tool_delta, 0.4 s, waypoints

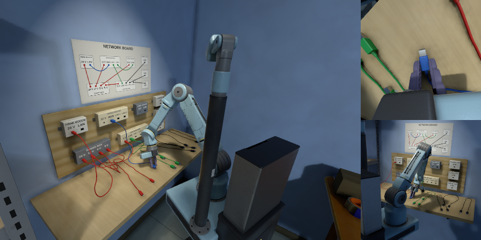R -122 628 846, 23 91 -36, -85 0 -53, 15. Base. Camera 1496, 2 36 93, 100 -6 0

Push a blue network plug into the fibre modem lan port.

R536530442482500539485 B500500500
